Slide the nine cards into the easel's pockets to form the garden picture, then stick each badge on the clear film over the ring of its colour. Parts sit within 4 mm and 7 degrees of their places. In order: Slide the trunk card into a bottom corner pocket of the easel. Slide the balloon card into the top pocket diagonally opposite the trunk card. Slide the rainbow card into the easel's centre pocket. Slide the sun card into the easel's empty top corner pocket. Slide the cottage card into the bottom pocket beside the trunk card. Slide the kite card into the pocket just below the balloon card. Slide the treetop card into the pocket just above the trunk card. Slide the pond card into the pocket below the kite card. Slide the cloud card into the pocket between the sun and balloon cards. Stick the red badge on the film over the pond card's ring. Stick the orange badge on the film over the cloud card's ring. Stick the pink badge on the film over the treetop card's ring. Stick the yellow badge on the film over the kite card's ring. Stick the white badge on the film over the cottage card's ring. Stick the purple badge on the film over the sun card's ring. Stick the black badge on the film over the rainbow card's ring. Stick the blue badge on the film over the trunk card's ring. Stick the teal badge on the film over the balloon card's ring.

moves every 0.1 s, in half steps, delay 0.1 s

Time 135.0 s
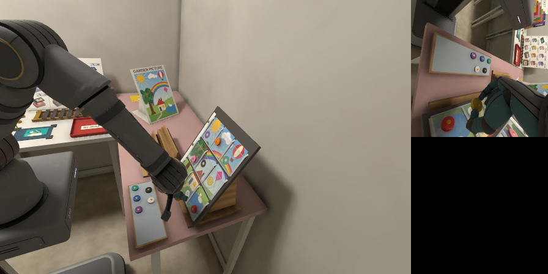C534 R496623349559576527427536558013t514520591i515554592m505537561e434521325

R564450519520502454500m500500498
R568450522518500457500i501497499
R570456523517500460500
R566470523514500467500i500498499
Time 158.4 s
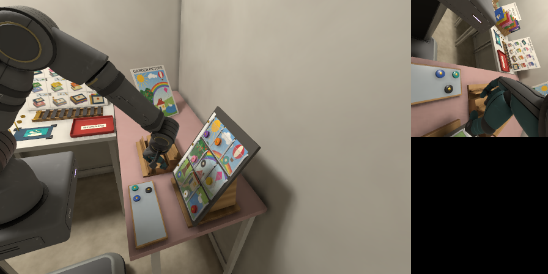C534 R469626375522597511416513553019t514517591i514562591m506536562e432522339

R470604483485500540500e573584524
R481592488487500528500e562578518
R488574491492500518500e545562511
R494544496
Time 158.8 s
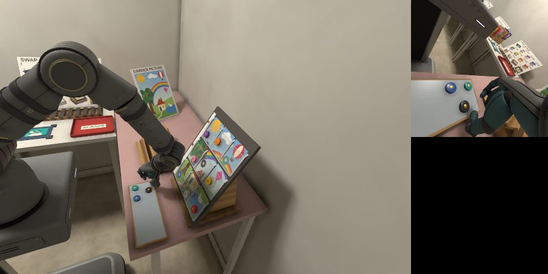C534 R463643372501600502415500552019t514517591i514562591m506536562e443535343

hold
hold
R500500500
hold
hold
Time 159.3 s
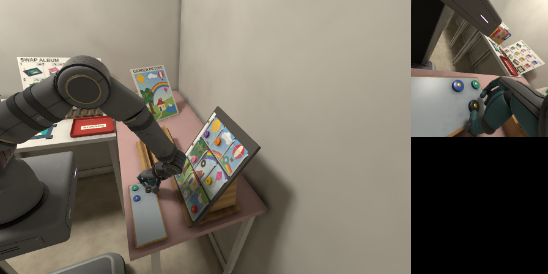C534 R462647371499600501415498552019t514517591i514562591m506536562e444537344

hold
R502512499t500503500i500498500
R503522501t500505500i500495501
R503522501
Ri500496500
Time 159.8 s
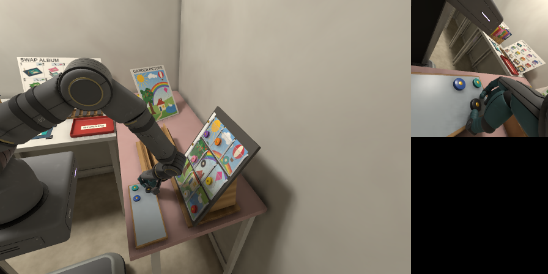C534 R463650372499600501415498552014t514521591i514558592m506536562e445539344

Rt500502500
Rt500499500
Rt500500499i501497499m500500499
Rt500503498i501494498m500500498
Rt500505498i501493497m500500497
Rm500500497
Rt500506499i501493498m500500497
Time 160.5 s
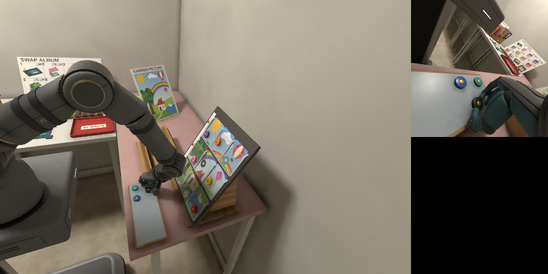C534 R463650372499600501415499552011t514522590i515555591m506536559e445540344

R502496499t501503499i501495499m500500497
R502488499t500501499i500496499
R502480499t500500499i500497499m500500498
R499482498m500501499
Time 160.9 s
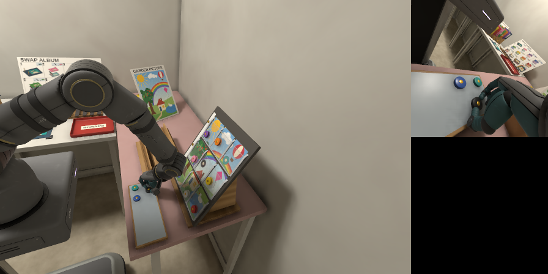C534 R463649372499600501415499552011t514522590i514555592m506536556e445539344

hold
Rt500501500m500500501
R500498500i500498499
Rm500500502
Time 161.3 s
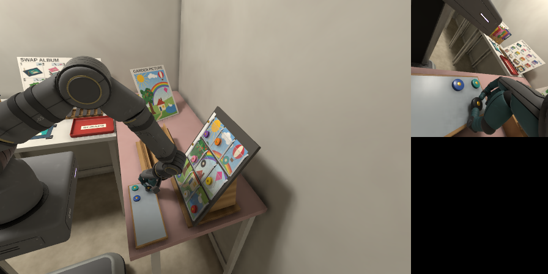C534 R463647372499600501415499552011t514522590i515554591m506537557e444538344

hold
R506490500501502497500t500499500i500499500m500500502
R513474500504502492500
R527456499509500484500m500500502
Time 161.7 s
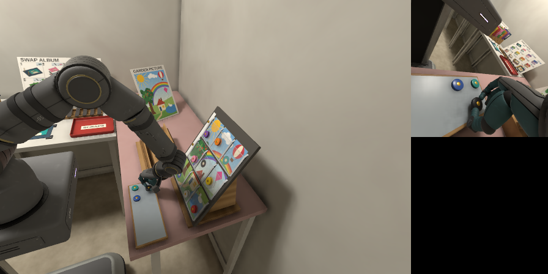C534 R464646372500600501415499553012t514521591i515555592m506537559e444536344

R544442497513500472500
R556438496517500464500t500501499
R560440495517500460500t500502499i500498499
R558444496518500457500m500500499
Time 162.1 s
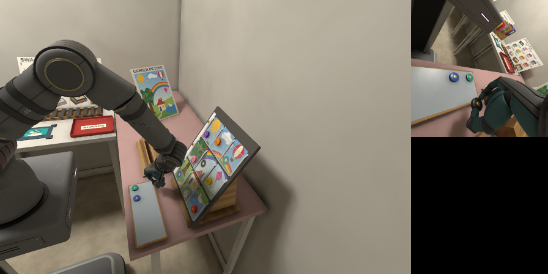C534 R472636372518598510416510553012t514521590i515554592m506537560e439528339

R557446494518500455500
R556448495518500455500
R556450495518500457500
R554452497520500456500t499500500
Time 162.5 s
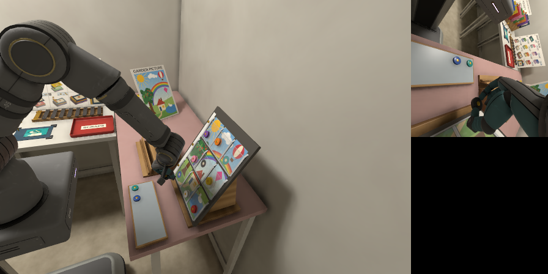C534 R483627372543588520420526555011t514522590i515554592m506537559e433521334

R556452495520500456500m500500501
R557452494520500454500i500499500
R559450493518500455500
R563450496518500455500m500500501
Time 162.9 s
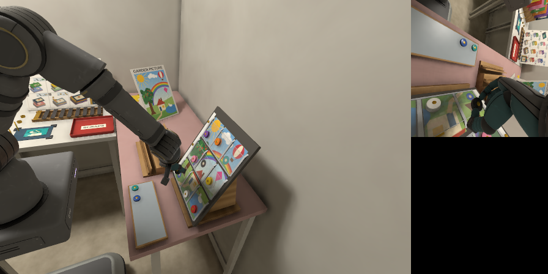C534 R493618371564571530429539559012t514522591i514555592m506537560e429518329

R568450499518500457500
R569460502517502460500e508504469
R568472505515500467500
R556488507511500477500
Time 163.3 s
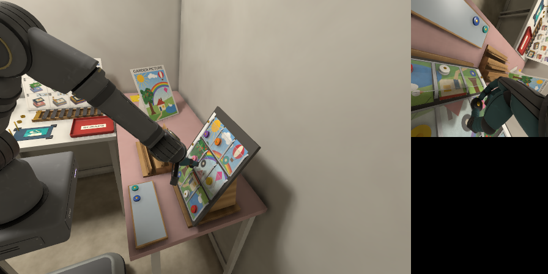C534 R505610372578551536439548563012t514522591i514555592m506537560e430518324

R541498508t501500500m500500501
R524504508
R515506507
R510504505
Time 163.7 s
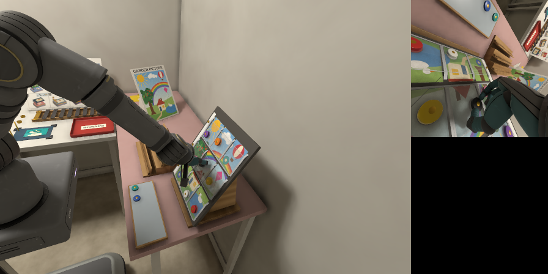C534 R510610373581546537442550564012t514521591i514555592m506537561e433521324

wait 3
R504502500t499501500i500498500m500500499
hold
Rm500500498
Rt500501500
hold
Rt499500500
Rm500500501
Ri500499500
Rt500499500
Rt501500500m500500499
Rt500499500i500501500m500500499
Ri500502500
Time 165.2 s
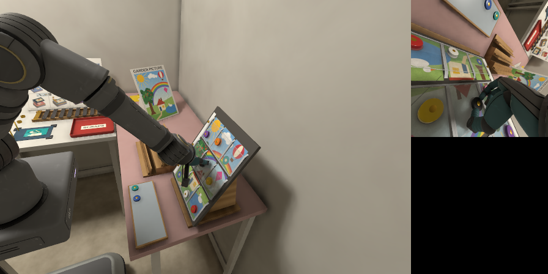C534 R511610373581546537442550564013t514521590i515556591m506537559e434521324

Rt500498500i500503500
Rt499497501i499503501
Rt499494501i499506501m500500501
Rt499494501i499507501m500500502
Rt500494501i499507501
Rt500496501i499505501m500500502
Ri499504501
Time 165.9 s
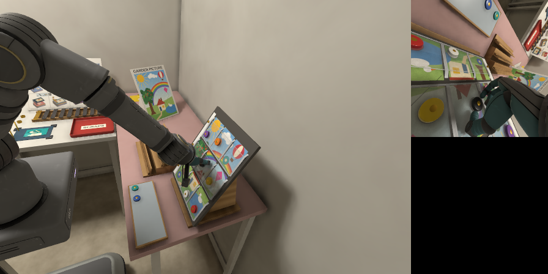C534 R511610373581546537442550564021t513515590i514562591m506537561e434521324

R500500500t500499500i500501500
R495498498t500503500i500496500
R487494494t500507499i501492498m500500497
R478490491499500503500t500508499i501492498
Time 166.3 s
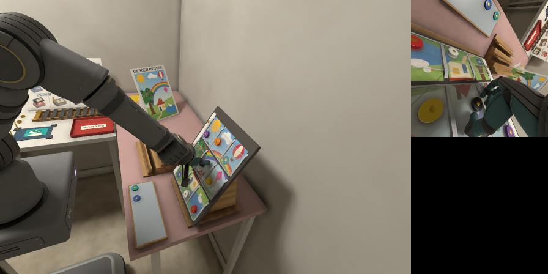C534 R510610373581546537442550564018t513517590i514560591m506537561e433520324

R460490485495500510500t501507499i501494498
R440496482491500522500t500497501i499505502m500500503
R424510479486500533500t500495501
R416524480485500540500
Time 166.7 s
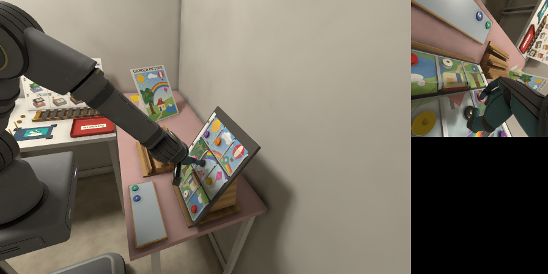C534 R501610370576555535437547562016t513519590i514559591m506537562e427516325

R418538481482500543500
R422544484480500546500
R425546487480500546500
R430548489480500546500
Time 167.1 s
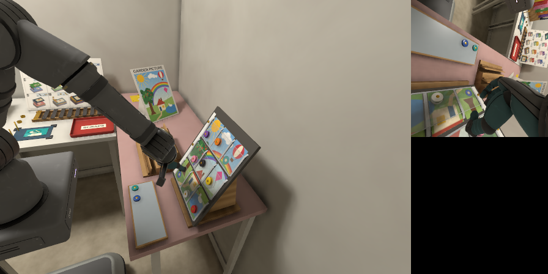C534 R487617367559576528427536558019t513517590i514562592m506537563e426516327

R432548489480500546500
R435550490480500546500
R432552489480500546500
R433552491480500546500
